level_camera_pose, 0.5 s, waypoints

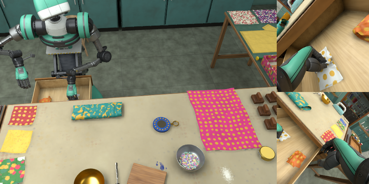R -758 1327 1241, 0 100 0, 36 0 -93, 32, tips 15 23 124, 21 70 126, 4 71 125, -13 72 122, -28 73 109. L -504 1553 1288, 0 100 0, -3 0 100, 0, tips 14 -38 126, 22 -52 126, 4 -51 126, -12 -47 122, -28 -49 109. Base. Camera 2270, 1 75 66, 100 -1 0
R310832560500600500536500407032t500500500i500500500m500500500r500500500l500500500 L374888572500600500497500600000t500500500i500500500m500500500r500500500l500500500 B500500500

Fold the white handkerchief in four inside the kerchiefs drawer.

L374884572499600505497495600000t502483495i499508497m500504498l500499500
